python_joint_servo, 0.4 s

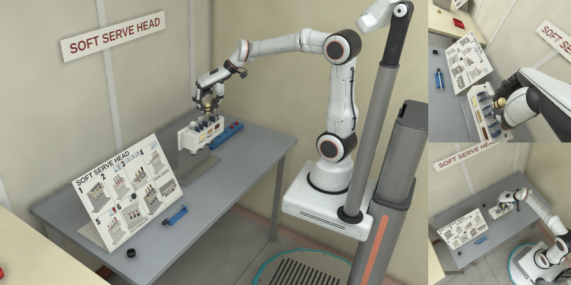R joints 13 2 110 27 53 -84, 613 2 348, 7 3 -100, 83 55 7, 13, tips 21 49 175, 34 83 178, 8 83 177, -14 61 79, -31 59 72. Torso joints 528. Base. Camera -150 1302 1128, 41 -74 -53, -87 -50 1
arm.servo_j([0.220, 0.030, 1.912, 0.477, 0.917, -1.463])
arm.gripper.move(0.013)
arm.move_thumb(0.021, 0.049, 0.175)
arm.move_index(0.034, 0.083, 0.178)
arm.move_middle(0.008, 0.083, 0.177)
arm.move_ring(-0.014, 0.061, 0.079)
arm.move_little(-0.031, 0.059, 0.072)
torso.move(0.528)
base.move(0.000, 0.000, 0.000)

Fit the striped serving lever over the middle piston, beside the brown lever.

arm.servo_j([0.219, 0.029, 1.913, 0.477, 0.916, -1.462])
arm.gripper.move(0.020)
arm.move_thumb(0.021, 0.044, 0.176)
arm.move_index(0.035, 0.086, 0.178)
arm.move_middle(0.008, 0.086, 0.178)
arm.move_little(-0.030, 0.060, 0.072)
